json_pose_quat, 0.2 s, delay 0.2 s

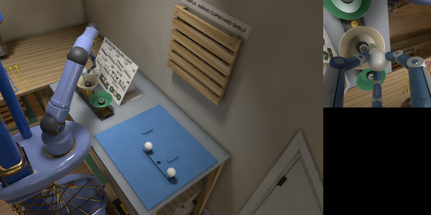R 369 349 240, -35 -7 -93, -77 59 25, 35, tips 0 -24 146, 23 13 146, -23 13 146. Base. Camera -50 -908 1200, 46 54 -70, 81 -58 8
{"arm": {"position": [0.369, 0.349, 0.240], "rotation": [0.177, 0.449, -0.874, -0.050], "gripper": 0.035, "thumb": [0.000, -0.024, 0.146], "index": [0.023, 0.013, 0.146], "middle": [-0.023, 0.013, 0.146]}, "base": [0.000, 0.000, 0.000]}

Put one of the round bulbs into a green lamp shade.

{"arm": {"position": [0.370, 0.471, 0.236], "rotation": [0.114, 0.557, -0.812, -0.133], "gripper": 0.020, "thumb": [0.000, -0.013, 0.141], "index": [0.007, 0.005, 0.139], "middle": [-0.006, 0.004, 0.138]}}
